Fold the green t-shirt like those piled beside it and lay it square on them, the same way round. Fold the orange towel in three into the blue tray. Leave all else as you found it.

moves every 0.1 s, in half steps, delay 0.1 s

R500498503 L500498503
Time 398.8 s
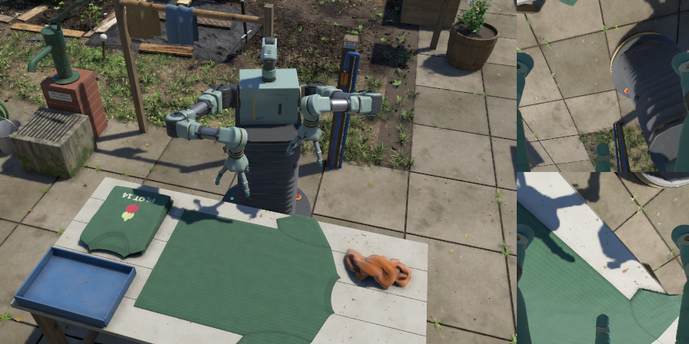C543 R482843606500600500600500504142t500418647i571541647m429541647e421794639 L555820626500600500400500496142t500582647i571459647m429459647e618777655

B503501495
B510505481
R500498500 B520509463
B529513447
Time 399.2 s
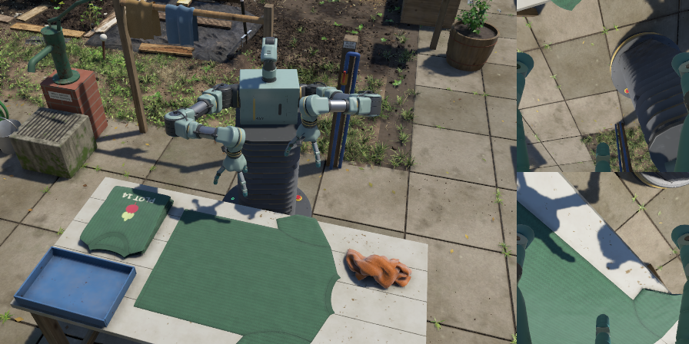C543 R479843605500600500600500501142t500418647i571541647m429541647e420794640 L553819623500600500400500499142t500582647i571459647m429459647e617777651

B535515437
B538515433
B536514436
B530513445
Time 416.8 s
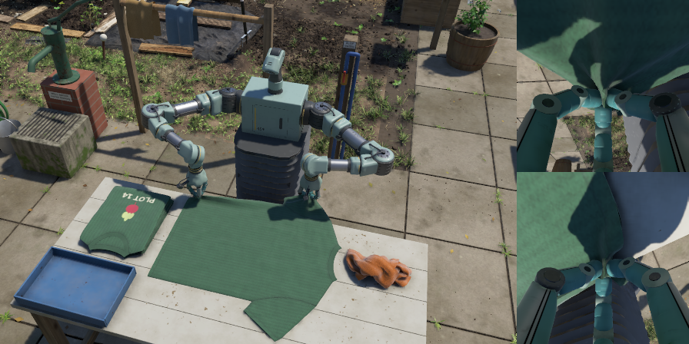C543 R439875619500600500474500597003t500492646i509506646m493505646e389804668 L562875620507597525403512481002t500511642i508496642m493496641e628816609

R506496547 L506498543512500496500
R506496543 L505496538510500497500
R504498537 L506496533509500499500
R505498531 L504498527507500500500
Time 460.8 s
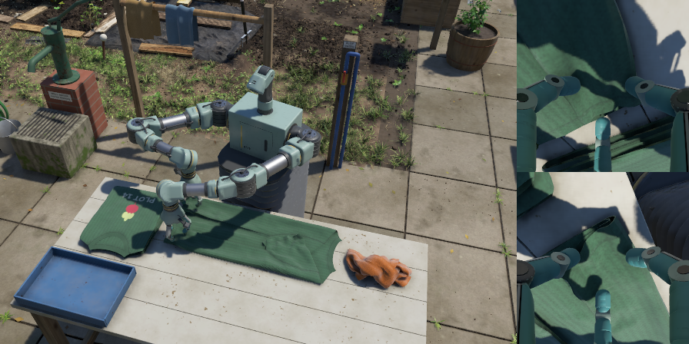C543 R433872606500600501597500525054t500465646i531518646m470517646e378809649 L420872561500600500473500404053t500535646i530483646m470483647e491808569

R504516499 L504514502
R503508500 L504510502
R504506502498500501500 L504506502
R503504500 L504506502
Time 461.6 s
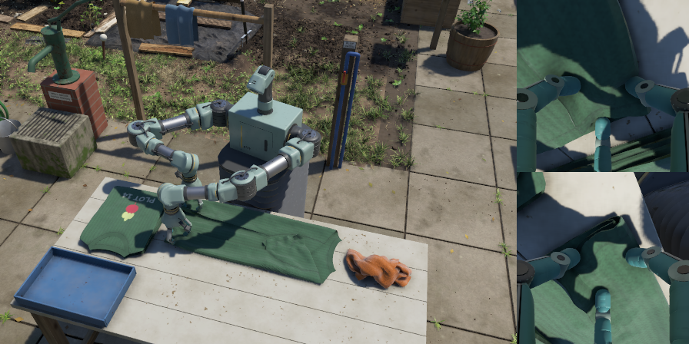C543 R433876605500600500597500525054t500465646i531518646m470517646e378812648 L421876561500600500474500404053t500535646i530483646m470483647e491811568

R503504500 L504502502
hold
Rm499500501 L503502500
Ri499500501 Li501499501
Rm499501501
Rt500501501
hold
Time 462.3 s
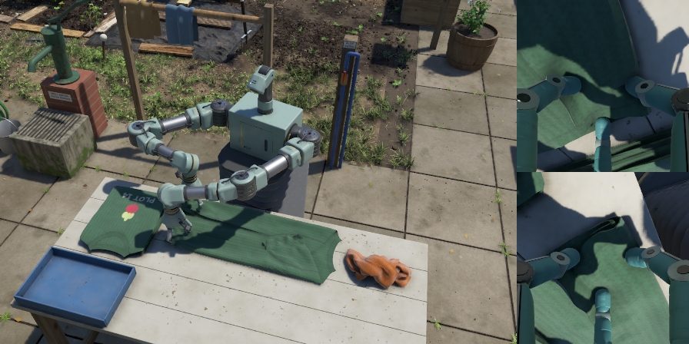C543 R433876605500600500597500525054t500465647i530517647m470517646e378813648 L421876561500600500474500404053t500535646i530483647m470483647e490811569

Rt500503500i497498500m502499500 Lt500497500i497501500m503501500
Rt500506500i495498500m504498500 L504502502t500496500i495502500m505502500
R504504499i495497500 L507502503t500495500i495503500
R506502498t500506500i495498500m504498500 L507504503t500495500m504503500
R506502498t500506500i496498500m504498500 L508502501t500495500i496502500m504503500
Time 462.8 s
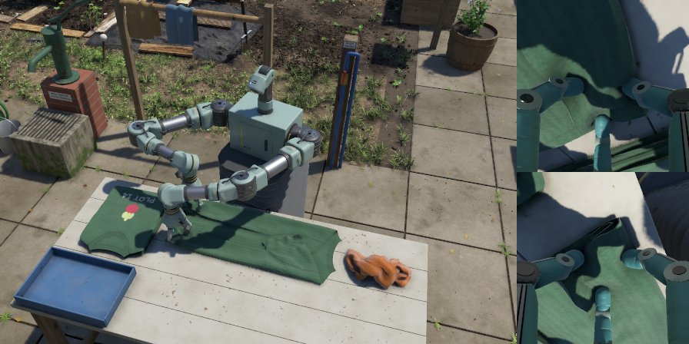C543 R433876605499600500597501525046t500470647i527515647m473516646e378813648 L421876561501600500474500404045t500531646i527485647m473484647e491811568

R508504497t500506500i496498500m504498500 L508502501t500495500i496502500m504503500
Rt500506500i496498500m504498500 L508502501t500495500i496502500m504502500
R508502497t500506499i496498500m504498500 L508502501500502503500t500495500i496502500m505502500
R506502498t500506499i496498500m504498500 L508502501t500495500i496502500m505502500
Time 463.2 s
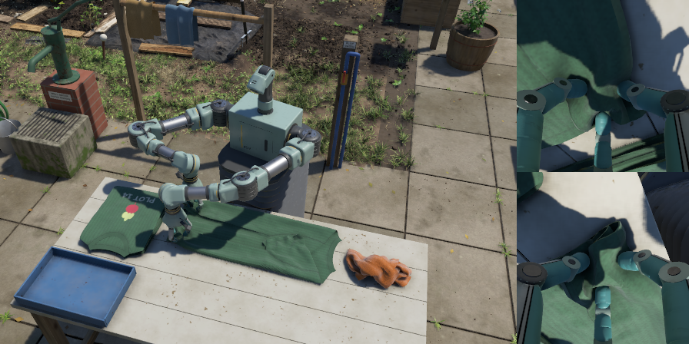C543 R434876604499600500597501525036t500476647i523513646m476514646e379813647 L422876562501600500474500404036t500525647i523487646m477487647e492811567

R505504497502500499500t500506500i496498500m504498500 L508502501t500495500i496502500m505502500
R505504497i496498500m504498500 L507504503500500500500t500495500i496502500m505503500
R505502497t500505500i496498500m504498500 L507502503t500495500i496502500m505503500
R508504497t500505500i496498500m504497500 L508502504t500495500i496502500m505503500
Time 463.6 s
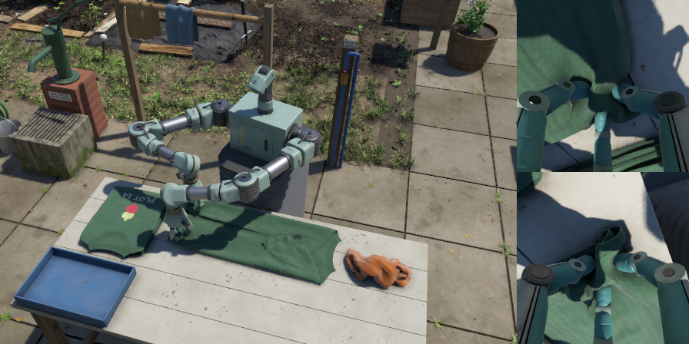C543 R435876603500600500597500525025t500483647i519511647m480512647e379813646 L423876562500600500473500404025t500519647i520489646m483490647e493811566

Rt500505500i495498500m504497500 L510504503t500494500m505503500
R508502497t500505500i495498500m504497500 L510504503t500494499i496502500m505503499
R508504497t500506500i495498500m505497500 L510502500t500494499i496502500m505503499
R508504497t500506500i495497500m505497500 L510504503t500494499i496502500m505503499
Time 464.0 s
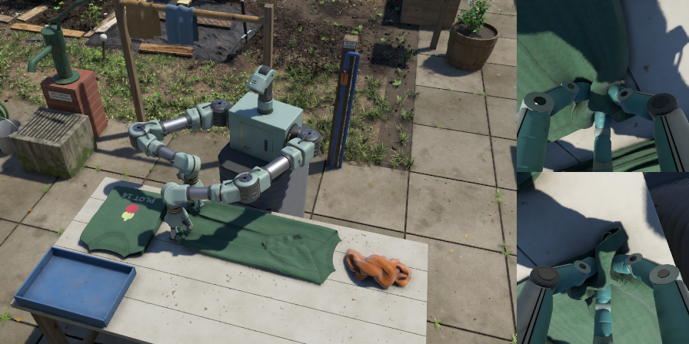C543 R435876603500600500597500525017t500488647i516509647m484509647e380813645 L424876562500600500473500404017t500514647i516491646m486492647e494811565

R508504497t500501499i494497499m505497499 L510504503t500498499i496502500m505503499
R506504498i494497499m506496499 L510504503t500500499i496503500m501501499
R506504498i498499499m506496499 Li495503500
R504502499m504498499
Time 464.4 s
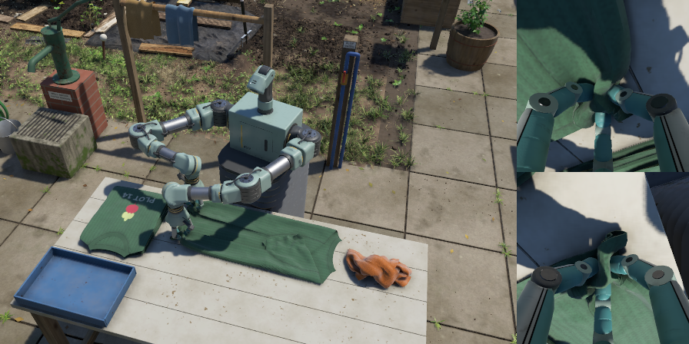C543 R436876602500600500597500525013t500487647i514507648m487508648e380813644 L424876563500600500473500404015t500515647i514492647m486493647e495810564

Rt500513494i484492491m515491491 Li498500499m502501499
Rt500525485i469484477m528484477 L504502499t500487494i485508491m517509491
Rt500533476i461479464m537478463 Lt500476486i471516478m530516478
R501502502t500530477i465480466m535478465 L504502499t500469478i464521466m538521465
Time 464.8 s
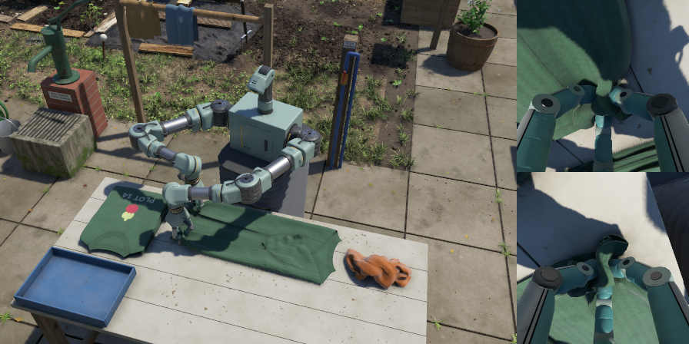C543 R436876602500600500597500525006t500490646i509505645m490507646e380813644 L425876562500600500473500404009t500512646i511494645m488494646e495810564

Rt500529478i466480467m534478466 L503502500
Ri466480468 Li466519469m535520467
R501502502t500529479 L503502500
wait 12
R506498501 L507498500
R510494500 L512494499
R518486497 L521486495
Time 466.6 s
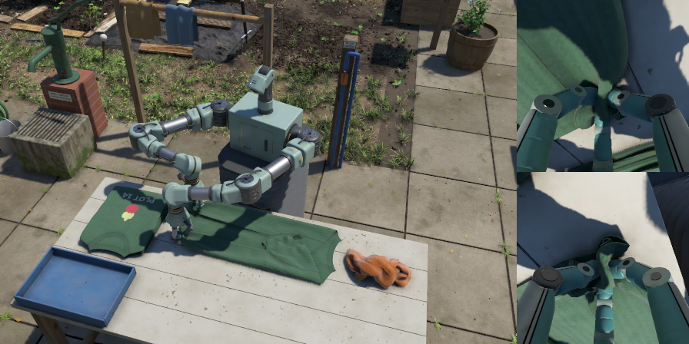C543 R436876602500600500597500525005t500491645i508506644m491508645e381813643 L425877562500600500473500404006t500510645i509494644m490494645e495810564

R527476496 L527476493
R534466493 L536466492
R540460491 L540460491
R542456490 L544456489
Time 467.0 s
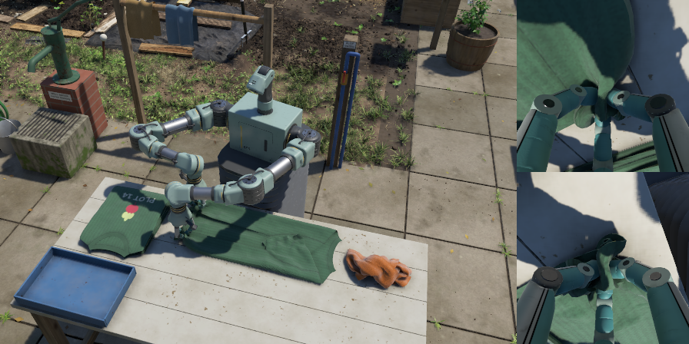C543 R440873601500600500597500525004t500491645i508506644m491507645e383811639 L429873561500600500473500404005t500510645i510495644m490494645e500807560

R544454489 L544454489
R544454489 L545454490
R542456490 L543454492
R540458491 L540458491
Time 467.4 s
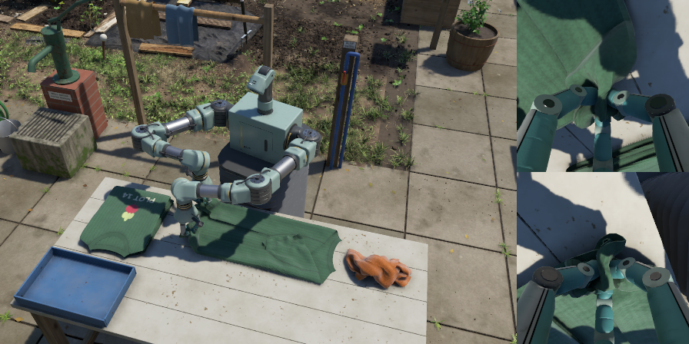C543 R447866599500600500597500525004t500491645i508506644m491507645e387806633 L436866559500600500473500404005t500510645i510495644m490494645e507802556

R536464492 L534464493
R528472495 L527472493
R519480496 L519480496
hold
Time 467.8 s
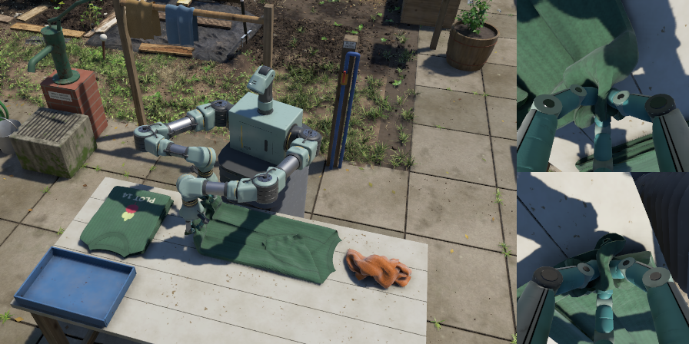C543 R452860597500600500597500525004t500491645i508506644m491507645e391803629 L441861557500600500473500404005t500510645i510495644m490494645e512799553

hold
hold
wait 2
R507492500 L509492499
R513486498 L513486498
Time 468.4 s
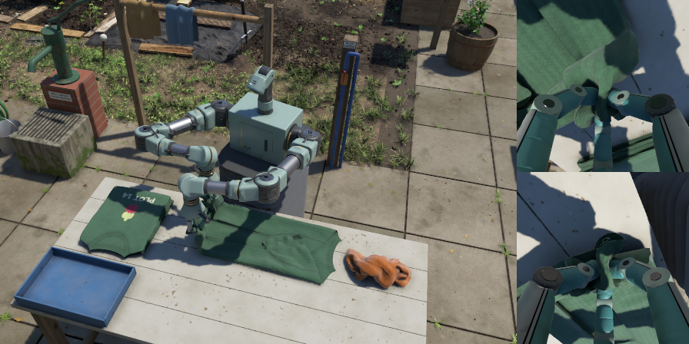C543 R453860597500600500597500525004t500491645i508506644m491507645e391803628 L441860557500600500473500404005t500510645i510495644m490494645e512798553

R524474495 L525474494
R534464493 L534464493
R546450489 L546452489
R557442487 L554442486
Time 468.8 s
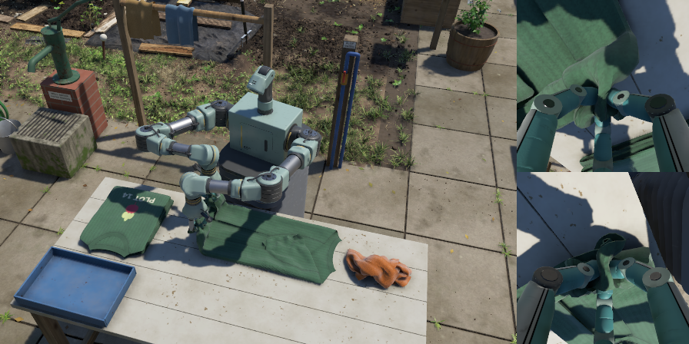C543 R455857596500600500597500525004t500491645i508506644m491507645e393801626 L444857556500600500473500404005t500510645i510495644m490494645e515796552

R564434484 L564432484
R571426482 L571426482
R573422482 L575420481
R578418482 L577418480
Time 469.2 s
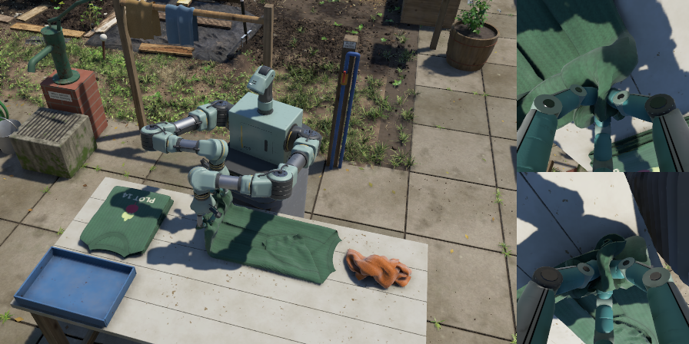C543 R465847593500600501597500525004t500491645i508506644m491507645e401794619 L454847553500600500473500404005t500510645i510495644m490494645e524789549

R578416482 L578416482
R579416481499498498500 L579416481
R578418482 L577418480
R575420481 L575420481
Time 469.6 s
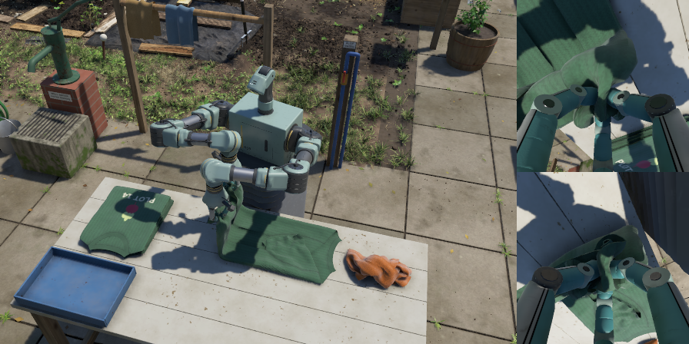C543 R478833589500600500597500525004t500491645i508506644m491507645e413784613 L466834549500600500473500404005t500510645i510495644m490494645e537780548

R569426483 L567426484
R563432485 L563432485
R554440489 L552440487
R545450490 L545450490
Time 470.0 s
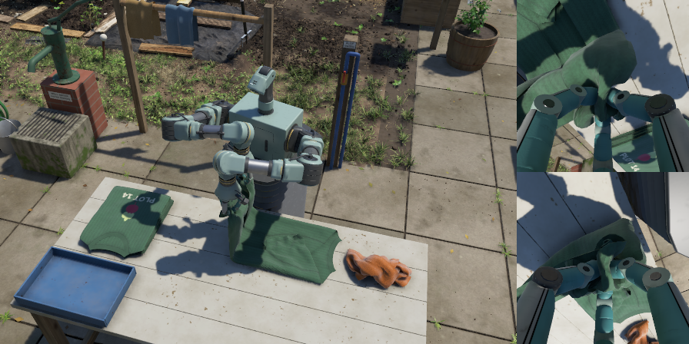C543 R490821585500600500597500526004t500491645i508506644m491507645e425775610 L478821546499600500473500404005t500510645i510495644m490494645e548773550

R533462494 L533462494
R522474497 L522472497
R512484499 L512484499
hold
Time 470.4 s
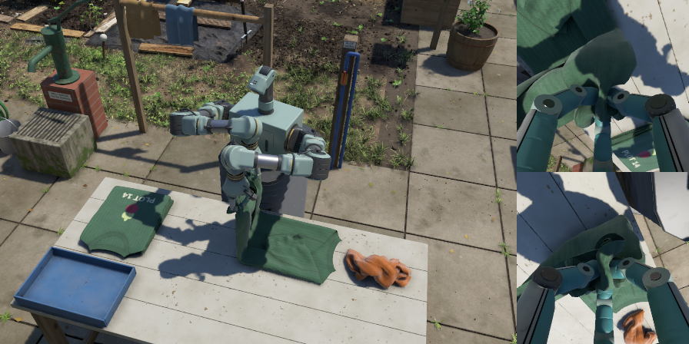C543 R496814584500600500597500525004t500491645i508506644m491507645e433769610 L485814544500600500473500404005t500510645i510495644m490494645e553769551

hold
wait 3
R499498506 L498496504
R496498505 L496496505
R496498505
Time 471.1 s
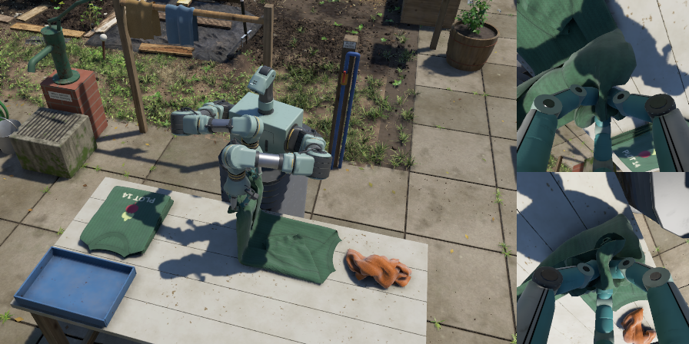C543 R497813583500600500597500526004t500491645i508506644m491507645e433769610 L485814544500600500473500404005t500510645i510495644m490494645e554768552

R496498505 L496498505
hold
hold
hold
hold
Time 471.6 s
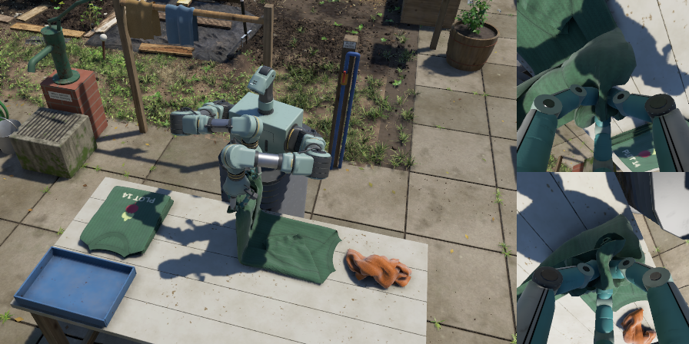C543 R496813584500600500597500526004t500491645i508506644m491507645e433769610 L485814544500600500473500404005t500510645i510495644m490494645e553768552

hold
R501498502 L503498500500500503500
R507500500500502503500 L507498500501500504500
R513502498501502504500 L516500498500500507500
R522504497500502507500 L522502497503500510500
R525506494500500507500 L528504495502500513500
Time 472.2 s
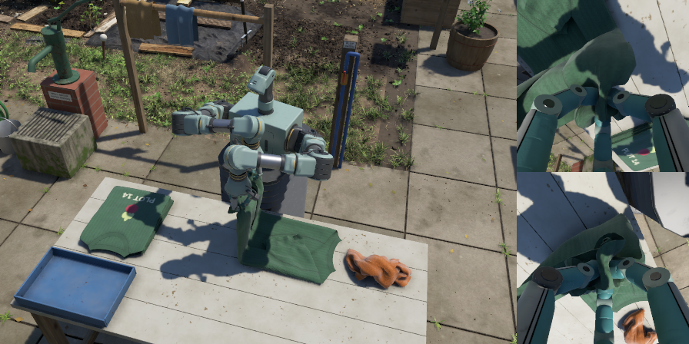C543 R498814583499600500597501525004t500491645i508506644m491507645e435769609 L486814543497600500473500404005t500510645i510495644m490494645e556769551

R528510495501500509500 L531508495503500515500
R531516492501500509500 L537516493503500515500
R539526492503500510500 L540526491504500517500
R545538490503500510500 L546538489506500518500
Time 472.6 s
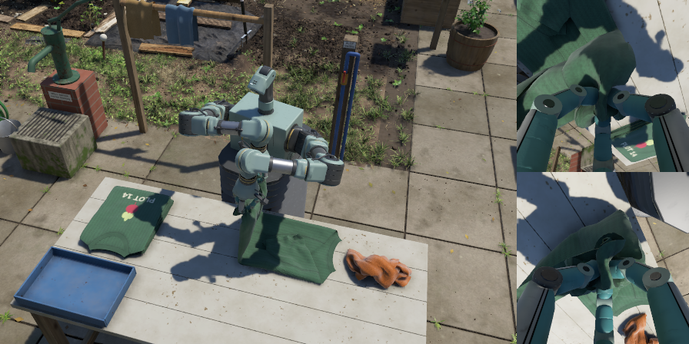C543 R502816581494600501597506525004t500491645i508506644m491507645e441768608 L492816542489599503473500404005t500510645i509495644m490494645e564774549

R548546488503500510500 L548546488506500518500
R544544489501500509500 L543542492504500517500
R534534493500500507500 L533534494504500512500
R519520499501500504500 L519520499
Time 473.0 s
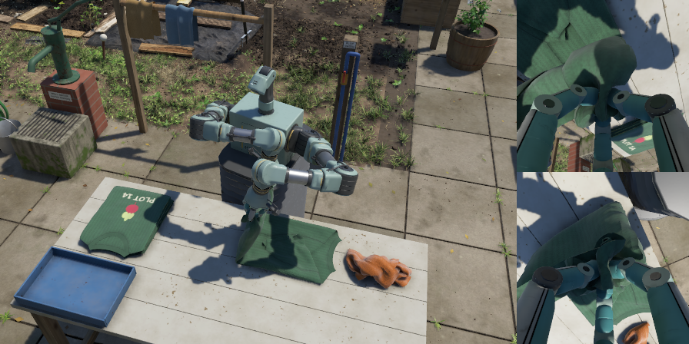C543 R510823579488599503596511525004t500491645i508506644m491507645e451770604 L499823539479598506473500404005t500510645i509495644m490494645e577783548

hold
hold
hold
hold
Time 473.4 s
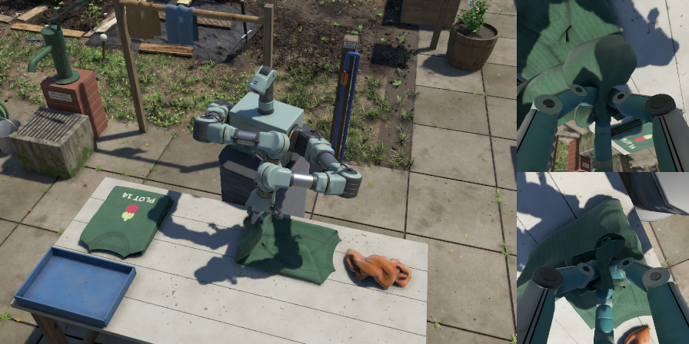C543 R511825579486599504596512525004t500491645i508505644m491507645e455771603 L500826539477597507473500404005t500510645i509495644m490494645e580786548

hold
hold
hold
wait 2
R497498502 L497496502 B499501499
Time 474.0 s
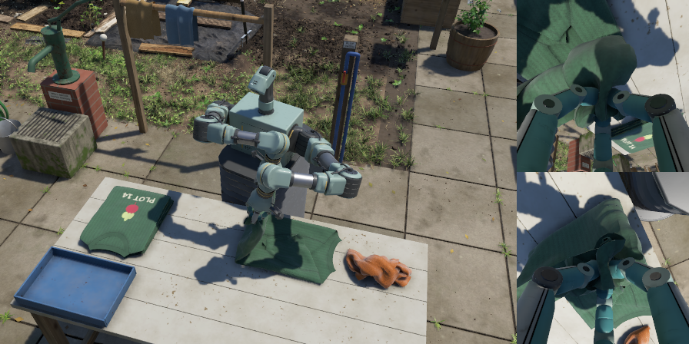C543 R512825579486599504596512525004t500491645i508505644m491507645e455771603 L501826539477597507473500404005t500510645i509495644m490494645e581786548

L497496502498498501500
R495498503 L497496502 B499502498
R495498503 L497496502 B499503498
R492498503500498500500 L494498502 B498504498
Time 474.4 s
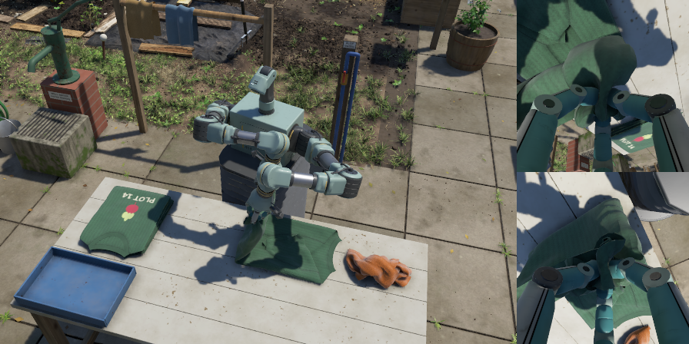C543 R511825579486599504596512525004t500491645i508505644m491507645e455771604 L500825539477597506474500404005t500510645i509495644m490494645e581786548

R492498503 L494498502 B498504498
R492496503 L492498503500498500500 B497505497
R491496504 L492496503 B497505497
R490496503500498500500 L492496503 B497506497
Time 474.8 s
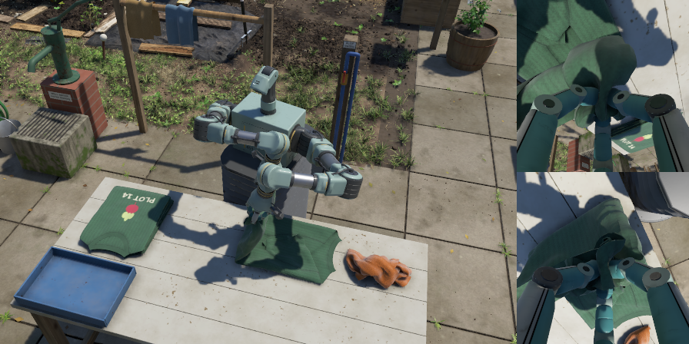C543 R512825578486599504596512525004t500491645i508505644m491507645e455771604 L500826539477597506473500404005t500510645i509495644m490494645e581786547

R488498504 L492496503500498500500 B497506496
R487498502500498500500 L490498503 B496507495
R485498503 L488498501500498500500 B496507495
R485498503500498500500 L488496504500498500500 B496508496
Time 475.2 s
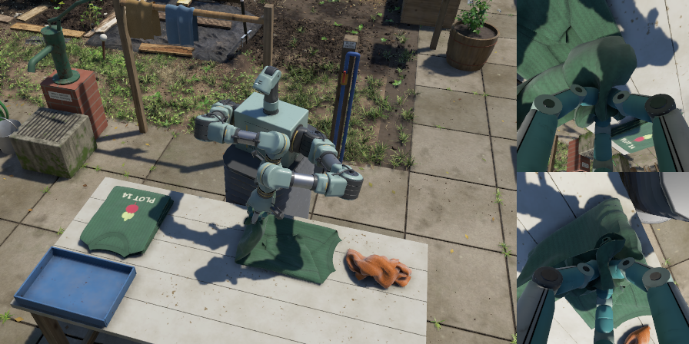C543 R512825578486599504596512525004t500491645i508505644m491507645e456771605 L501826539477597506473500404005t500510645i509495644m490494645e581786546

R485498503 L488496501 B496508495
R484498502500496500500 L488498501500498500500 B495509494
R482498503 L487498502500496500500 B495509494
R481496504500496500500 L485498503 B495510494
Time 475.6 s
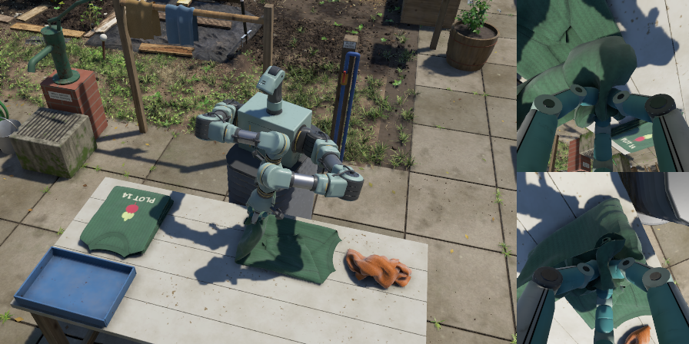C543 R512826578486599504596512525004t500491645i508505644m491507645e457771606 L501826539477597507473500404005t500510645i509495644m490494645e582786544

R481496504 L485496503498496501500 B495510494
R480498502500496500500 L486498500 B494511493
R480498502 L486498500500496500500 B494511493
R480498502500496500500 L484496502500496500500 B494511493
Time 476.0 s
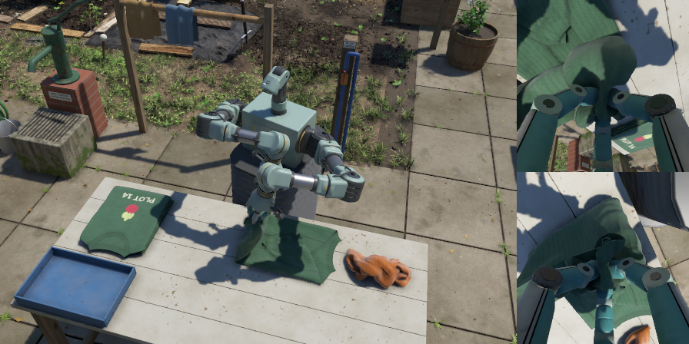C543 R512825578486599504596512525004t500491645i508505644m491507645e457771608 L501826539477597506473500404005t500510645i509495644m490494645e582785543

R478496503500496500500 L483496500500496500500 B493512493
R477498502 L481498501500496500500 B493512492
R478498503498496501500 L481498501 B493513492
R478498503498496501500 L481496501500496500500 B493513492
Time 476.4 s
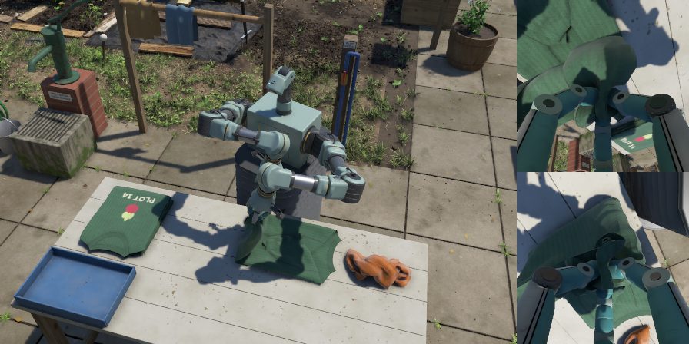C543 R512825578486599504596512525004t500491645i508505644m491507645e459771610 L501826539477597507473500404005t500510645i509495644m490494645e582785541

R475498503500496500500 L481496501498496501500 B493514491
R475496503500496500500 L481496501498496501500 B493514491
R472496502500496500500 L481496501498496501500 B492514491
R472498502500496500500 L480498499500496500500 B492514491
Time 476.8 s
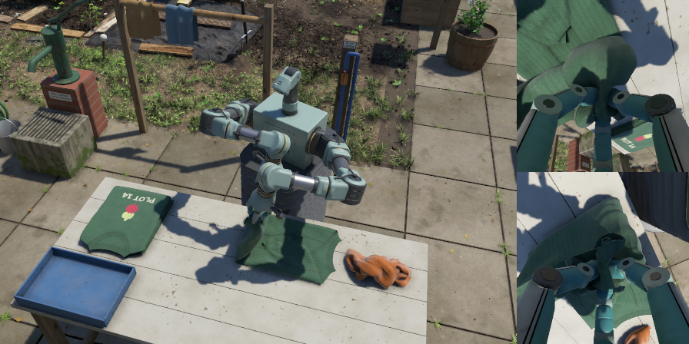C543 R512825578486599504596512525004t500491645i508505644m491507645e461770613 L501826539476597506473500404005t500510645i509495644m490494645e583785539

R473498504500496500500 L480496502500494500500 B492514491
R472498502500494500500 L480498502 B492515491
R471498501 L478498501500494500500 B492515491
R472496502500494500500e476510507 L480498499 B492516490
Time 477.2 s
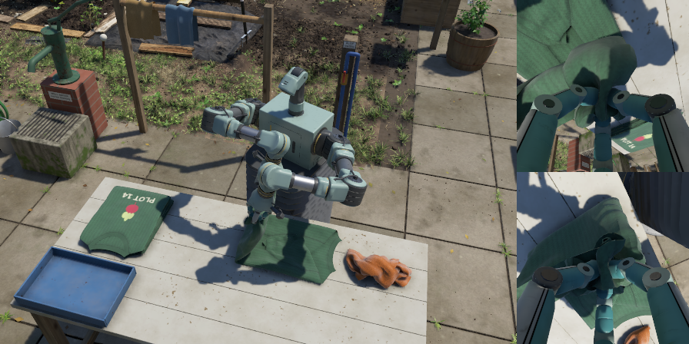C543 R512826578486599504596512525004t500491645i508505644m491507645e462770616 L501826539477597507473500404005t500510645i509495644m490494645e583785537

R472496502e477508509 L478496501500494500500 B492516490
R471498504500496500500 L477498502 B492516490
R472498502500496500500 L478496501500494500500 B491515490
R470498502500494500500 L478496501 B491516490
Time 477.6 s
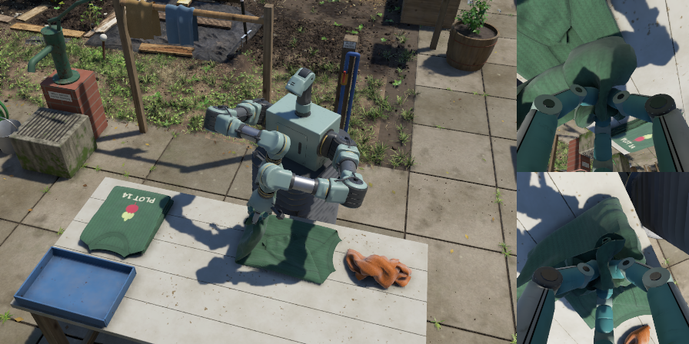C543 R512826578486599504596512524004t500491645i508505644m491507645e465771619 L501826539477597507473500404005t500510645i509495644m490494645e583785535

R471496504 L477496502498494501500 B491516490
R471496504498494501500 L478496501 B492516490
R471498501 L477498499500494500500 B491516490
R470498502500494500500 L476498500 B491517489
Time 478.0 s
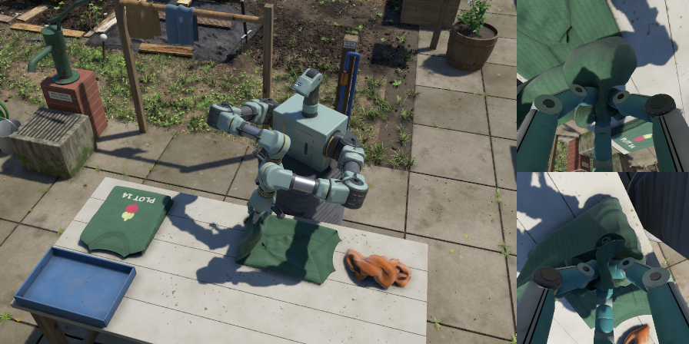C543 R512825578486599504596512525004t500491645i508505644m491507645e468771622 L501825539476597507473500404005t500510645i509495644m490494645e584784534

R470498502500494500500 L477498502499494498500 B491517489
R471496504500494500500 L478496501 B492516490
R470498502 L478498501498494501500 B491516490
R470498502500496500500 L476498500498494501500 B491516490
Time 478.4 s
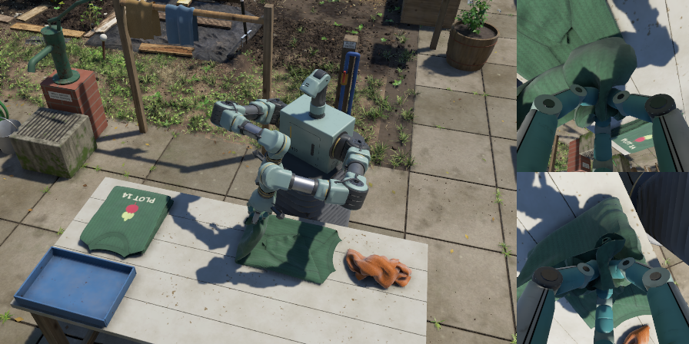C543 R513825578486599504596512525004t500491645i508505644m491507645e471771626 L501825539477597506473500404005t500510645i509495644m490494645e583784533

R470498502500494500500 L477498502500494500500 B491517489
R472496502 L478496501500494500500 B492516490
R470498502500494500500 L478498501 B491516490
R470498502 L477498499500496500500 B491516490
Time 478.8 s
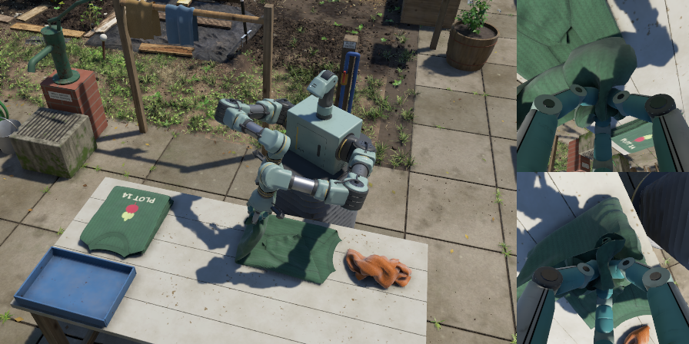C543 R513825578486599504596512525004t500491645i508505644m491507645e475770629 L501825539477597506473500404005t500510645i509495644m490494645e583784531

R471498504499496498500 L477496502500496500500 B491516489
R473496504498494501500 L480496502498494501500 B492516490
R472498502 L480498499 B492516490
R471498501500494500500 L478498501498494501500 B492516491
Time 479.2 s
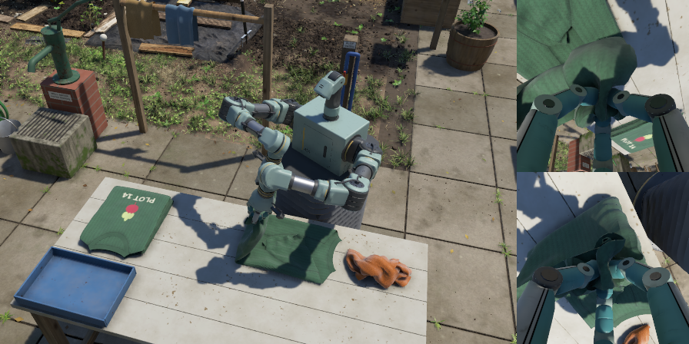C543 R512825578486599504596512525004t500491645i508505644m491507645e479771633 L501825539477597506473500404005t500510645i509495644m490494645e583784531

R471498501500496500500 L480498499 B492515490
R472496502500494500500 L480496499500494500500 B492515491
R473498504 L480496502 B492515491
R475498503500496500500 L481496501500496500500 B492514491
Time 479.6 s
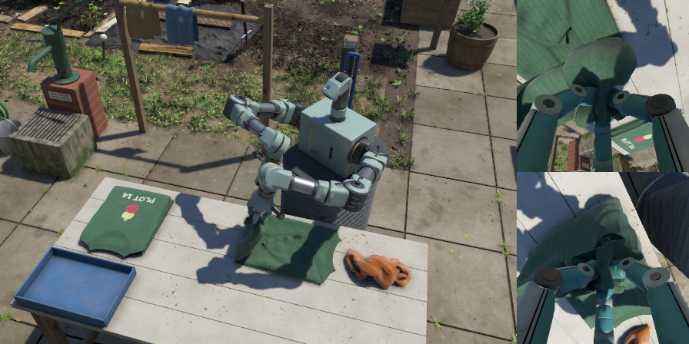C543 R512825578486599504596512525004t500491645i508505644m491507645e484770636 L501825539477597506473500404005t500510645i509495644m490494645e584783530

R477498502500496500500 L483498500500496500500 B492514491
R475498503500496500500 L481498501500494500500 B493514491
R475496503500496500500 L481498501 B493514491
R476496500498496501500 L483496500498496501500 B493513492
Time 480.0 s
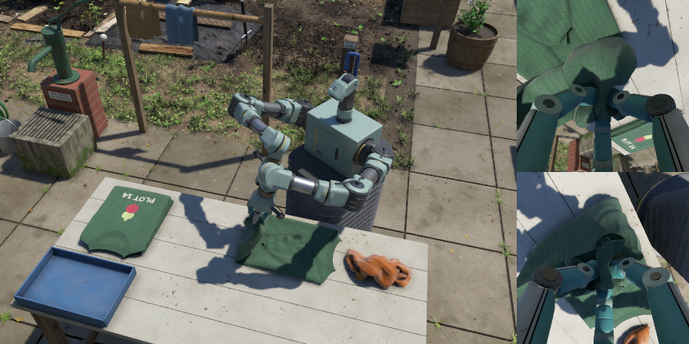C543 R513826578486599504596512525004t500491645i508505644m491507645e488771638 L501825539477597506473500404005t500510645i509495644m490494645e584783530

R477498502498496501500 L483498500498496501500 B493513492
R480498502498496501500 L484496502 B493512492
R480498502500496500500 L484496502500496500500 B493512492
R480498502500496500500 L486498500500496500500 B494511493
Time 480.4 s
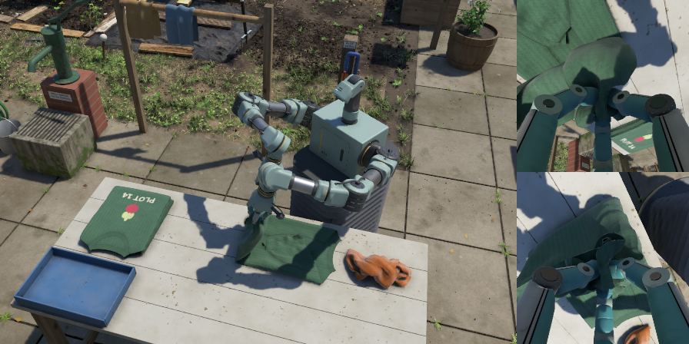C543 R513826578486599503596513524004t500491645i508505644m491507645e492770640 L501826539477597506473500404005t500510645i509495644m490494645e584783530

R480496502500496500500 L486496500500496500500 B494511493
R480496502500496500500 L486498500500496500500 B494511493
R480496502 L487498502 B494511493
R485496503500496500500 L490496503500496500500 B495510494
